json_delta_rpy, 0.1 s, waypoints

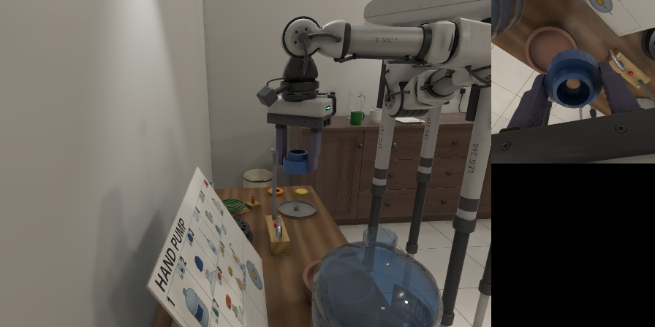R 735 130 314, 0 0 -100, 44 -90 0, 55. Base. Camera 1105 607 504, -45 -84 -31, -88 48 -2

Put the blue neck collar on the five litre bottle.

{"arm": {"position": {"x": 21.7, "y": 94.1, "z": 2.3}, "rotation": {"roll": 0.1, "pitch": 0.1, "yaw": 18.1}, "grip": 0.41}, "base": {"forward": 0.0, "left": 0.3, "turn_left": 0.0}}
